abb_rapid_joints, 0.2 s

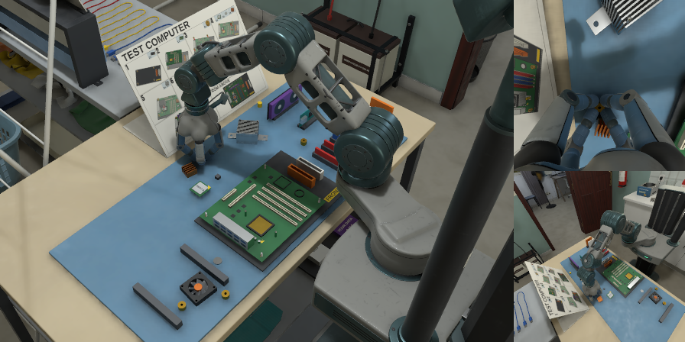R joints 21 -31 44 89 0 48 -126, 649 17 27, 0 1 -100, -72 69 1, 12, tips 0 -14 157, 15 0 157, 0 16 157, -15 0 157. Torso joints 580. Base. Camera -167 724 1070, 46 -52 -72, -75 -66 1
MoveAbsJ [21.3,-31.0,43.6,89.0,-0.5,47.5,-126.1], vmax, fine, tool0;
g_MoveTo 11.5;
Set_thumb [0.0,-14.5,156.7];
Set_index [15.1,0.0,157.3];
Set_middle [0.0,16.0,156.9];
Set_ring [-15.4,0.0,157.1];
Set_torso [579.6];
Set_base [0.0,0.0,0.0];

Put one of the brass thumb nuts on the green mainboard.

MoveAbsJ [21.3,-31.1,43.0,89.1,-0.5,48.0,-126.1], vmax, fine, tool0;
g_MoveTo 0.1;
Set_thumb [0.0,-5.3,152.0];
Set_index [0.2,0.0,149.1];
Set_middle [0.0,1.1,148.8];
Set_ring [-0.4,0.0,148.9];
